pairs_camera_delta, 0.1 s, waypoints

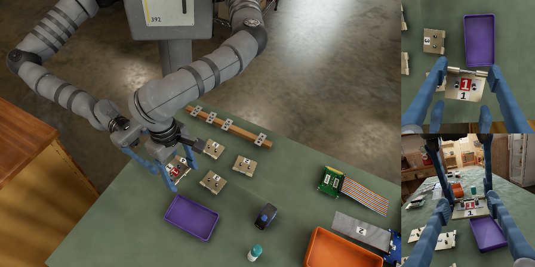R -107 70 741, 78 51 -37, -63 63 -46, 63. L -51 111 720, 18 69 70, -64 62 -45, 69. Camera 826, 0 -58 -81

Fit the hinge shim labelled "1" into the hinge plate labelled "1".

R: position x=-33 y=-38 z=+6 rotation rx=+0.3 ry=-0.1 rz=-0.1 | L: position x=+8 y=+11 z=-1 rotation rx=+0.1 ry=+3.5 rz=+6.2 grip=-15
